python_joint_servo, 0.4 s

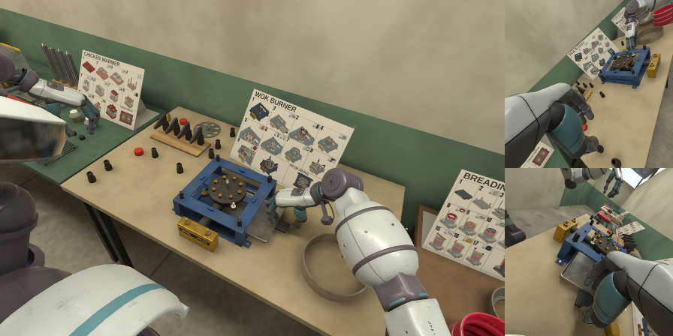R joints 84 60 -58 105 104 -69 -56, 648 -232 47, 1 4 -100, 0 100 4, 46, tips 22 25 153, 34 91 155, 9 91 155. L joints 32 58 33 130 86 -98 -6, 499 436 241, 1 0 -100, -83 56 -1, 36, tips 21 -30 153, 33 -86 155, 9 -86 154. Torso joints 389. Base. Camera 102 -351 768, 67 30 -68, 46 -88 6
right.servo_j([1.462, 1.048, -1.009, 1.835, 1.819, -1.204, -0.973])
right.gripper.move(0.046)
right.move_thumb(0.022, 0.025, 0.153)
right.move_index(0.034, 0.091, 0.155)
right.move_middle(0.009, 0.091, 0.155)
left.servo_j([0.555, 1.007, 0.581, 2.262, 1.500, -1.712, -0.097])
left.gripper.move(0.036)
left.move_thumb(0.021, -0.030, 0.153)
left.move_index(0.033, -0.086, 0.155)
left.move_middle(0.009, -0.086, 0.154)
torso.move(0.389)
base.move(0.000, 0.000, 0.000)

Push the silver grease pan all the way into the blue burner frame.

right.servo_j([1.446, 1.116, -0.998, 1.916, 1.737, -1.091, -0.700])
right.gripper.move(0.045)
right.move_thumb(0.022, 0.026, 0.153)
right.move_index(0.034, 0.090, 0.155)
left.move_thumb(0.021, -0.029, 0.153)
